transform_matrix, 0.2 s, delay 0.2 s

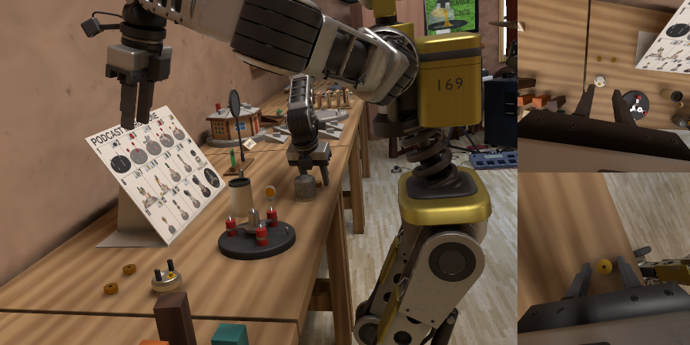R 255 -244 838, -7 -39 -92, -99 16 0, 47. L 446 320 1147, 34 -5 -94, -12 -99 0, 32. Base. Camera 29 1023 1256, 28 -92 -28, -96 -26 -13
right matrix: -0.148 -0.987 -0.067 0.255 -0.907 0.163 -0.389 -0.244 0.394 0.003 -0.919 0.838; gripper: 0.047
left matrix: 0.933 -0.122 0.338 0.446 -0.114 -0.992 -0.046 0.320 0.341 0.004 -0.940 1.147; gripper: 0.032
base: 0.000 0.000 0.000

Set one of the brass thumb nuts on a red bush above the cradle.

right matrix: -0.148 -0.987 -0.066 0.255 -0.907 0.162 -0.388 -0.244 0.393 0.002 -0.919 0.838; gripper: 0.018
left matrix: 0.933 -0.123 0.338 0.446 -0.114 -0.992 -0.046 0.320 0.341 0.004 -0.940 1.147
